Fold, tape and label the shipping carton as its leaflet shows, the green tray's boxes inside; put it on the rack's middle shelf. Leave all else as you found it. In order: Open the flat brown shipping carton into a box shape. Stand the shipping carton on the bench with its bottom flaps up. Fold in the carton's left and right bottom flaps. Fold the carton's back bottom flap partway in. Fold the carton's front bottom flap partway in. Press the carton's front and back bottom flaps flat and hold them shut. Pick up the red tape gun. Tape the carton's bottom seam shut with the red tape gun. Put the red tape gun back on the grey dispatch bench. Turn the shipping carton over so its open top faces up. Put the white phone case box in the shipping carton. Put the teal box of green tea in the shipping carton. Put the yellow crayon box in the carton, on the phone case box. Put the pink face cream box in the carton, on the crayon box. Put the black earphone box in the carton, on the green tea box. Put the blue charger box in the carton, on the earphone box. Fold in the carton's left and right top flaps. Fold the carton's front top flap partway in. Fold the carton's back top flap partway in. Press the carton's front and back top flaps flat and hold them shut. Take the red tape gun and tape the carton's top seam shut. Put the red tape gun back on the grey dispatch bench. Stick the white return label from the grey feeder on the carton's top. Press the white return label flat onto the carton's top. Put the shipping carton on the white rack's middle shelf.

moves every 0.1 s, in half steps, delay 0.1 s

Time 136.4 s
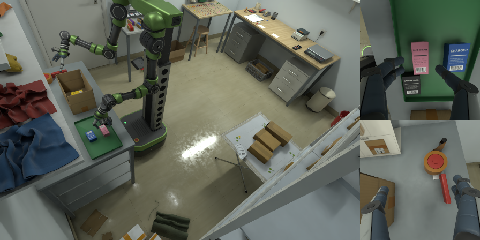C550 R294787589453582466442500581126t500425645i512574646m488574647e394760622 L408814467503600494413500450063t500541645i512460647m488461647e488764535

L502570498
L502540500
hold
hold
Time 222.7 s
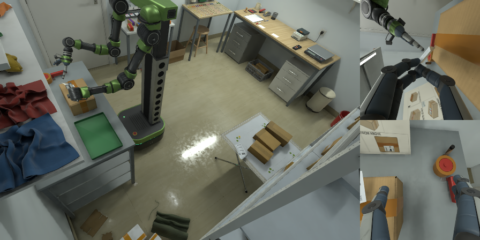C550 R304784570446581477441483579126t500425646i512575647m488574647e398762634 L338779523441517579511598486000t500498642i512493645m488504642e442754529

L503514497514494480500
L503516495518492478500
L503516495518492478500t500486491i500530479m500490505
L503516495517492476500
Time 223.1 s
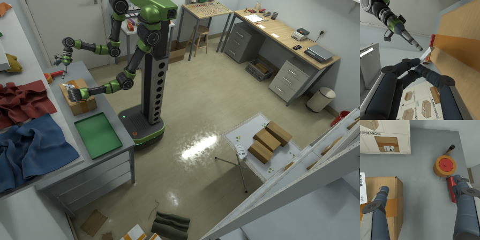C550 R304785570446581477441483579126t500425646i512575647m488574647e398762634 L338781522441518579519598493000t500498642i512493645m488504642e440753528

L503516497517492476500t500488493i500528481
L503516497517492476500
L503516497517492476500
L503516495518492478500
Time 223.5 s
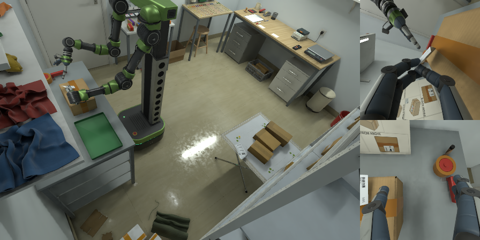C550 R304784570446581477441483579126t500425646i512575647m488574647e398762634 L338784521439518578532595503000t500498642i512493645m488504642e438751526

L503516495518492478500
L505516495516492478500
L503510497511494483500
hold
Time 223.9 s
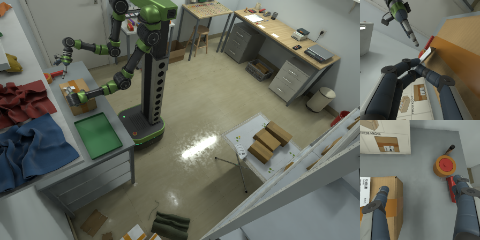C550 R304784570446581477441483579126t500425646i512575647m488574647e398762634 L339787520438518576543589514000t500498642i512493645m488504642e436750524

hold
hold
hold
R513502485 L504504499495500495500
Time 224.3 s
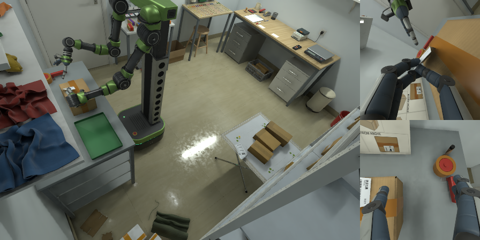C550 R304784570446581477441483579126t500425646i512575647m488574647e398762634 L339788520438519576547587516000t500498642i512493645m488504642e436749524

R526504468 L506510499490500492500
R537508455500502500500 L506516499485500489500
R542508450 L506516499483500487500
R542514450 L506514499481500488500
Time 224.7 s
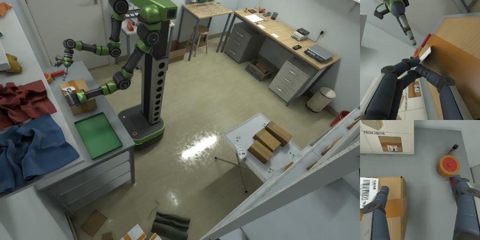C550 R308785565446581478442483579126t500425646i512575647m488574647e399763634 L339790520439525575550586512000t500498642i512493645m488504642e436749524

R540520450 L504512499480500486500
R537528453 L504510499480500486500
R535530455 L502510500483500487500
R526536468 L502506500488500490500
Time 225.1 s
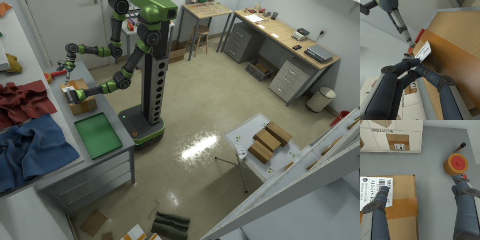C550 R313789557445581478442483580126t500425646i512575647m488574647e401763633 L340792519441537572556582503000t500498642i512493645m488504642e435750525

R516542482
R509546494
R504544501 Lt500491495i500522487m500492504
R502532502 L500496500t500497498i500508496m500497501
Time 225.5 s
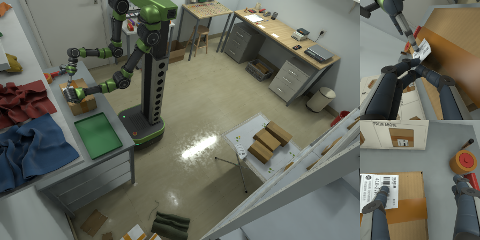C550 R316795554445581478442483580126t500425646i512575647m488574647e403763634 L340793519442542570559581500000t500498642i512493645m488504642e435749526

L498494498t500501500i500499500m500499500
L495492497t500502500i500499500m500497500
L495492497t500504500i500498500m500495501
L495492495t500505500i500497499m500494501
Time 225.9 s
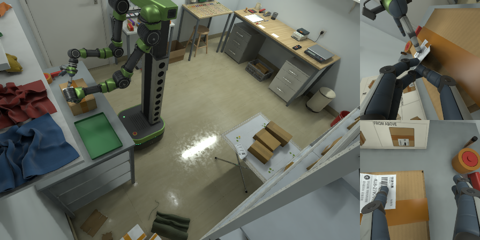C550 R316797554446580475442485580126t500424645i512575647m488574647e403763634 L339792519443542570559581500000t500499642i512490646m488505641e434749526

L495490495t500517503i500489500m500480504
L494488493t500522504i500491501m500473506
Rt500502501 L496488493t500526505i500495501m500468507
Lt500528506i500501501m500464508
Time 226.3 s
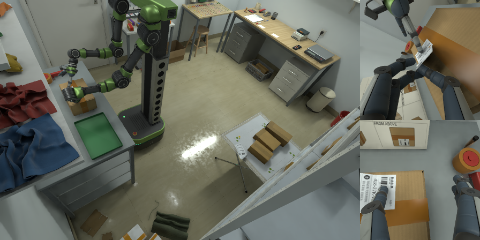C550 R316797554446581475442486580126t500424645i512575647m488574647e403763634 L338791519442542570559581500004t500509642i512482646m488494643e433748525

L500498500t500518503m500488502
Rt500502501 Lt500510502m500503500
Lt500504501m500509499
Rt500503501 Lt500499501m500508500
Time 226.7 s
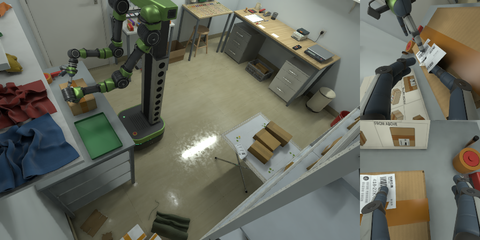C550 R316797554446581475442486580126t500424645i512575647m488574647e403763634 L338791518442542570559581500033t500530646i512483646m488476647e433748525

Lt500495501m500505500
Lt500493501m500503500
Lt500492500i500499500
Lt500492499
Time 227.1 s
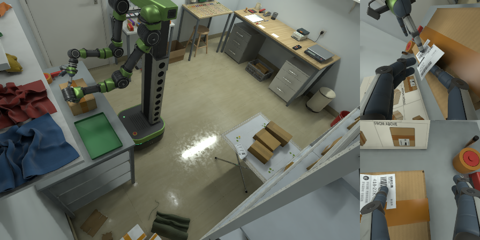C550 R316797554446581475442486580126t500424645i512575647m488574647e403763634 L338791518443542570559581500026t500526647i512484646m488482647e433748525

Rt500504502 Lt500492498
Lt500494498
Lt500495499
Lt500496499
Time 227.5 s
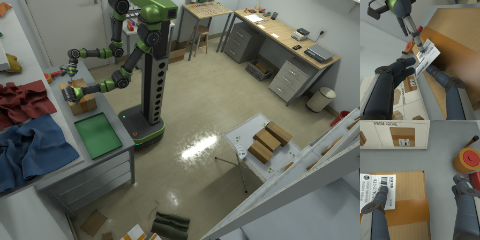C550 R316797554446581475442486580126t500424645i512575647m488574647e403763634 L338791518442542570559581500019t500518646i512483647m488483647e433748525

hold
Rt500505502 Lt500506499i500493500m500493500
L498500498t500512499i500490500m500490500
Lt500513500
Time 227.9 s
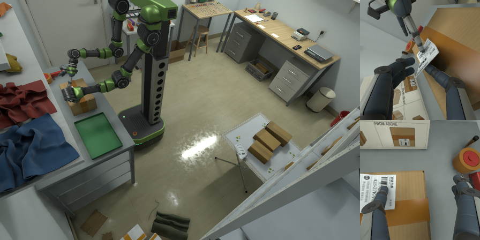C550 R316797554446581475442486580126t500424645i512575647m488574647e403763634 L338791518442542570559581500022t500519645i512480647m488480647e433748525

L498502498t500511500m500495500
Rt500505502 Lt500507500
L500502500t500505500
L500502500
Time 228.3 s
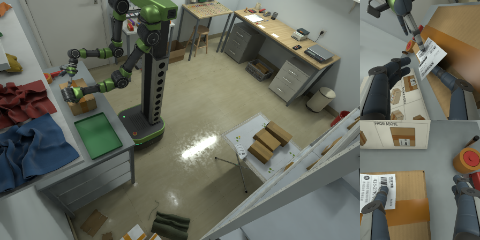C550 R316797554447581475442486580126t500424645i512575647m488574647e403763634 L337791518442542570559581500041t500531645i512473647m488473647e432747524

Rt500506502 L500502500t500501501
hold
L498500500t500499501
L502500498t500498500
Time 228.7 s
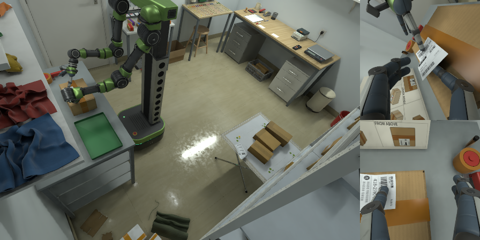C550 R316797554446581475442486580126t500424645i512575647m488574647e403763634 L337791517442542570559581500042t500532646i512473647m488473647e432747524

Rt500506503 L505500493t500497500
L510500488t500497500
L511498483t500497500
L512498481t500497500
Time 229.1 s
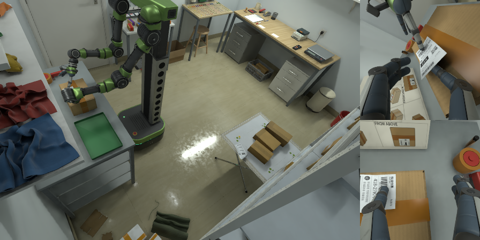C550 R316797554446581475442486580126t500424645i512575647m488574647e403763634 L338791517442542570559581500041t500531646i512473647m488473647e432747524

L516498478t500496499
L516498478
Rt500508503 Lt500496499
Lt500497499
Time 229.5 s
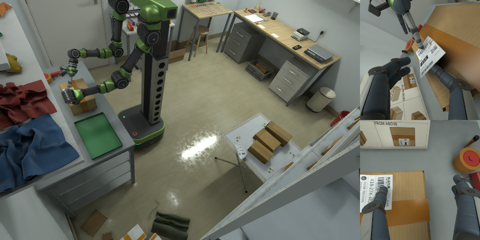C550 R316797554447581475442486580126t500422645i512575647m488574647e403763634 L339792514442542570559581500039t500529646i512473647m488473647e433747523

Rt500510504
L505496495t500497498
Rt500511504
hold
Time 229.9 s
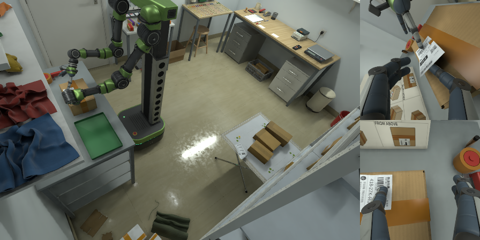C550 R316797554447581475442486580126t500423645i512575647m488574647e403763634 L339792514442542570559581500038t500528646i512473647m488473647e433747523

Rt500512504
L504498499t500498499
R499508506t500512504 L500496502
R499504506509500504500 L499498506
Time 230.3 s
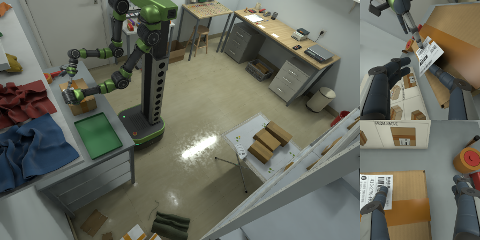C550 R316797553447581475442486580126t500424645i512575647m488574647e403763634 L340791514442542570559581500037t500527645i512473647m488473647e433747523

R499500506512500506500t500512504 L496498509t500499500
R501496506513500505500t500511504 L494498512
R499494506 L494498512t500501501
R499496504509500504500t500508503 L496498509
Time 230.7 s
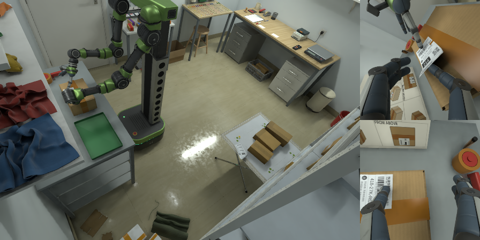C550 R317796554446581477442484580126t500428646i512575647m488574647e403763634 L339791515442542570559581500036t500526645i512473647m488473647e433747523

R499498504507500505500t500505502 Lt500502501
Rt500503502
Rt500501501 Lt500502500
Rt500500501
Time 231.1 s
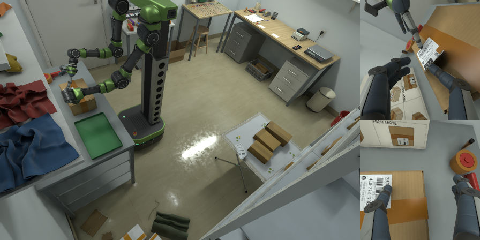C550 R316796554445581479442481579126t500431648i512575647m488574647e403763633 L338791516442542570559581500037t500527645i512473647m488473647e433747523

Rt500499500
R502508502t500498499 L500498502t500510500i500493500m500493500
R503518497500500500500t500497498 L500494502t500521500i500485500m500485500
R510524490t500496498 L500492502t500524500i500485500m500485500
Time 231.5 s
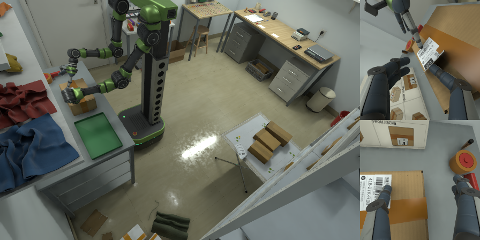C550 R316796554445581479442481579126t500430648i512575647m488574647e403763633 L338791515442542570559581500043t500530645i512470647m488470647e433747523

R516524482t500495498 L501492504500502500500t500523499i500490500
R523522474t500494498 L499492504t500519499
R526522470t500493497 L495494505t500515499
R527520467t500493497 L495492505
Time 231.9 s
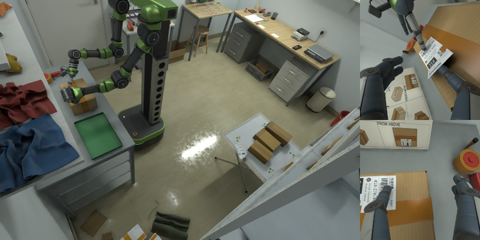C550 R318796551445580476442484580126t500429647i512575647m488574647e403763633 L338789515443543570559581499074t500548644i512458647m488457647e432747523

R531520464507500503500t500493496 L495492507t500507500
R531520464t500493497 L495490505t500497501
R531520464t500494497 L496488501t500490501
R526520470 L496488499t500489501
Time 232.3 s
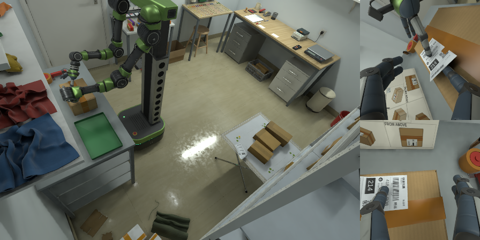C550 R322797546446580476442485580126t500424645i512575647m488574647e403763633 L337788516443542570559581499079t500553645i512457647m488457647e431747523

R520524479 L498490498
R514528491t500497499 L498492498
R510532498t500498500
R506534501 L500494498
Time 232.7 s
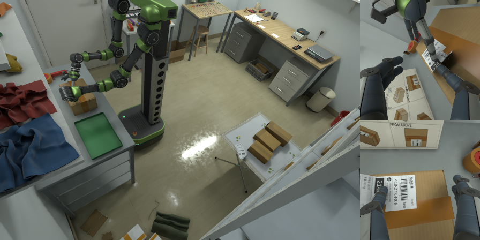C550 R324797542446580475442486580126t500424644i512575647m488574647e403763632 L336786516443542570559581499070t500545645i512457647m488457647e431746523

R506534501513500503500 L500488498
R506532501t500499500 L500482498
L500478498
Rt500501500 L500478498
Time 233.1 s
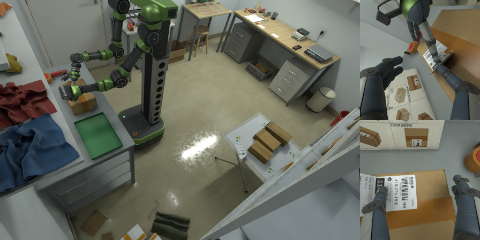C550 R324798542447580473442488581126t500422645i512575647m488574647e403763632 L336785516443542570559581499070t500545645i512457647m488457647e431746523

L500476500
Rt500502501 L500476500
Rt500503501 L500476500
L500476500
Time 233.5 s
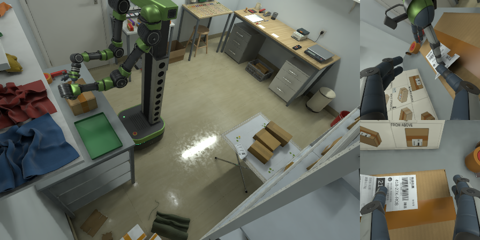C550 R324798542447580473442489581126t500422644i512575647m488574647e403763632 L336781516443542570559581499070t500545645i512457647m488457647e431746523

Rt500504501 L502476500
Rt500504502 L502480500
Rt500504502
Rt500505502 L500494498
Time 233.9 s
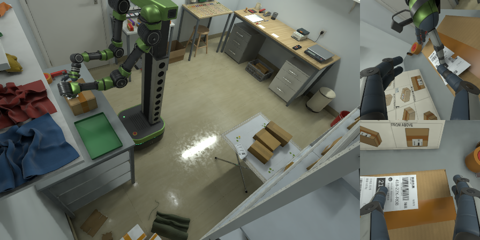C550 R324798542447580473442489581126t500423644i512575647m488574647e403763632 L336777516443542570559581499070t500545645i512457647m488457647e430746523

Rt500505502 L500498498
Rt500505503
Rt500505503
Rt500506503
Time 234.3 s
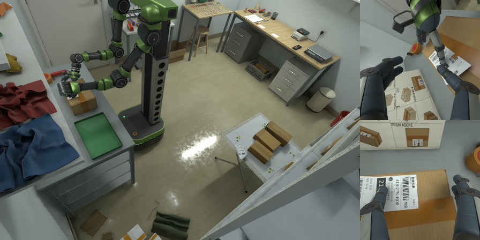C550 R324798542447580473442489581126t500423645i512575647m488574647e403763632 L336777516443542570559581499070t500545645i512457647m488457647e430746523

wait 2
Rt500506503
Rt500507503
L499500496
L499502496
Rt500507502
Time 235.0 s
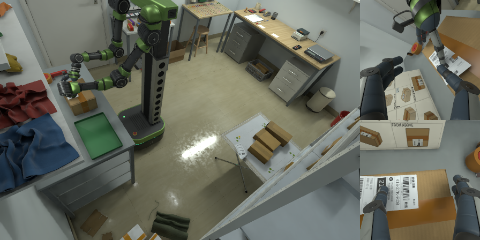C550 R324798542447580473442489581126t500424645i512575647m488574647e403763632 L336777516443542570559581499070t500545645i512457647m488457647e430746523

Rt500507502
hold
hold
R511520502518498506500t500508503 L510500490501484506500
R518514496518494506500 L518500482503470512500
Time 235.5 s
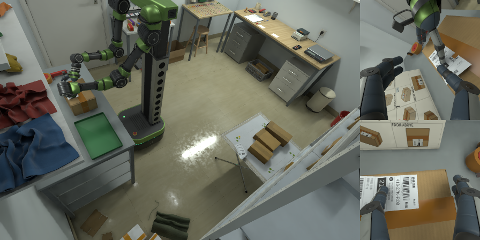C550 R325798542447580473442489581126t500424645i512575647m488574647e403763632 L336777516443542570559581499070t500545645i512457647m488457647e430745522

R524512488 L527502473505456513500
R529514481 L532500470509450514500
R532518478t500502501 L535500472513450511500
R533520474t500497500 L535502474517450511500
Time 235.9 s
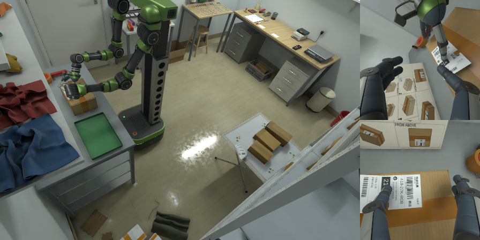C550 R326797540447580474441487579124t500433648i512575647m488574647e403763631 L338777512428537559553584512070t500544645i512457647m488457647e440752526

R532522470511498504500t500492498 L536504476520452508500
R532524468t500487496 L536508478524452507500
R530524469t500484495 L539510483528452504500
R526524472t500487495 L541512489530454504500
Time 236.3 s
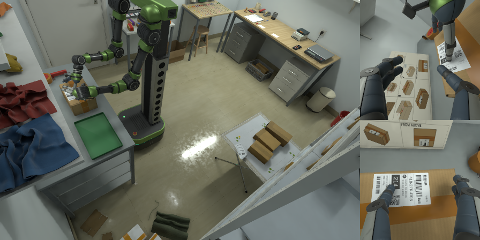C550 R331796536446580474440486579124t500434649i512575647m488574647e404763630 L344777508413529541543584533070t500544645i512457647m488457647e451758532

R522522479t500487495 L542512495531456503500
R514516489t500497497i500495500m500496500 L543512499533456501500
R506494501t500511499i500487499m500488500 L545514500533458501500
R498470511m500488500 L545514500535458500500
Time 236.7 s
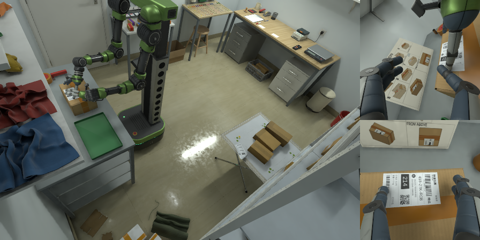C550 R333797532447581474440486579126t500423645i512573647m488573647e403763628 L349779506405523522532577555070t500544645i512457647m488457647e462762539

R491454525502498502500t500515501i500490499m500489499 L544514503537460500500
R485446534492498500500t500500501i500489500m500489500 L543512507537462500500
R486462546481496498500i500487500m500488500 L543512509539462500500
R487480550476496495500i500488500m500488500 L543512507538464498500
